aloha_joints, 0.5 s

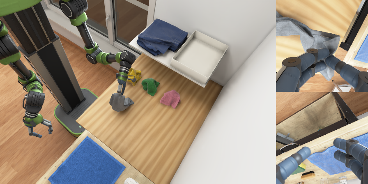R joints 13 -13 144 -43 -107 -95, 376 -362 231, 40 -11 -91, 33 94 4, 37, tips 0 -27 146, 12 27 146, -12 27 146. L joints 7 7 120 61 -90 130, 528 116 251, 19 -41 -89, 37 -81 45, 0, tips 0 14 143, 12 3 145, -12 1 144. Torso joints 672. Base. Camera 953 -297 1241, -30 43 -85, 77 64 5
[0.116, 0.119, 2.086, 1.064, -1.575, 2.269, 0.00, 0.000, 0.014, 0.143, 0.012, 0.003, 0.145, -0.012, 0.001, 0.144, 0.219, -0.235, 2.521, -0.747, -1.864, -1.664, 0.29, 0.000, -0.027, 0.146, 0.012, 0.027, 0.146, -0.012, 0.027, 0.146, 0.672, 0.000, 0.000, 0.000]

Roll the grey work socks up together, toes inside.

[-0.023, 0.107, 1.948, 0.971, -1.385, 2.211, 0.00, 0.000, -0.010, 0.130, 0.012, 0.023, 0.133, -0.012, 0.019, 0.133, 0.219, -0.235, 2.521, -0.747, -1.864, -1.664, 0.29, 0.000, -0.028, 0.145, 0.012, 0.027, 0.146, -0.012, 0.027, 0.146, 0.672, 0.000, 0.000, 0.000]
